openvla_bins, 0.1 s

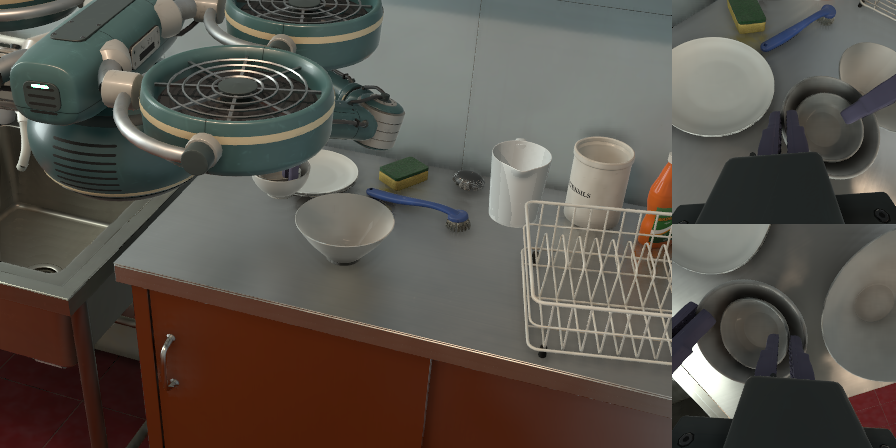R -89 -98 1814, -8 81 59, 60 51 -62, 11. L -129 -143 1884, 72 58 38, 28 26 -92, 5. Camera 1031, 3 -84 -54

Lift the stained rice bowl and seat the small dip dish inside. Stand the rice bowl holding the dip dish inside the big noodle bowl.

128 128 128 128 128 128 59 128 128 128 128 128 128 0
